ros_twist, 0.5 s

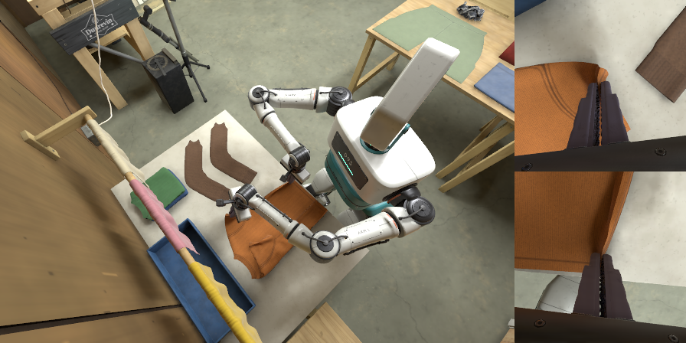R 286 -116 30, 2 -8 -100, 32 -94 8, 3. L 587 -61 52, 28 -12 -95, -4 -99 11, 4. Base. Camera 566 283 1152, -12 -40 -91, -93 37 -4

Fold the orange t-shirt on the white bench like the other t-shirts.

right_twist: {linear: {x: -0.010, y: 0.030, z: 0.035}, angular: {x: -0.19, y: -0.07, z: 0.00}}
right_gripper: {position: 0.005}
left_twist: {linear: {x: -0.025, y: 0.067, z: 0.079}, angular: {x: -0.32, y: -0.02, z: 0.19}}
left_gripper: {position: 0.000}
cmd_vel: {linear: {x: 0.000, y: 0.000}, angular: {z: 0.000}}
